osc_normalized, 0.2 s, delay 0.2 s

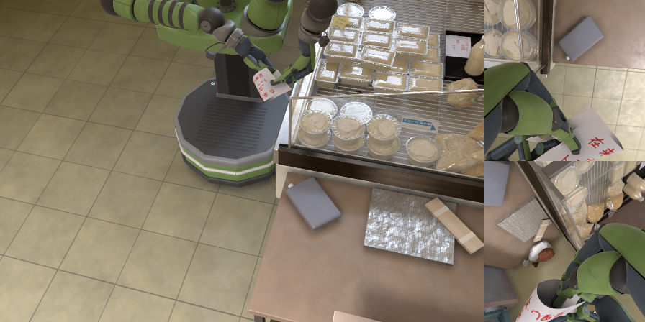R 647 331 1143, 74 67 -11, -57 53 -63, 0, tips 15 33 146, 16 49 144, 6 34 70. L 670 356 1157, 48 -70 -53, 30 -44 85, 0, tips 16 -28 146, 15 -42 145, 6 -35 76. Camera 1735 566 2183, -59 -19 -79, -23 97 -6

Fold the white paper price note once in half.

[-0.104, -0.057, -0.012, -0.009, 0.000, 0.001, 0.78, 0.002, 0.006, -0.001, 0.000, 0.000, 0.000, 0.002, -0.006, 0.010, 0.000, 0.000, 0.000, 0.000, 0.000, 0.000, 1.00, 0.000, 0.000, 0.000, 0.000, 0.000, 0.000, 0.006, -0.001, -0.005]
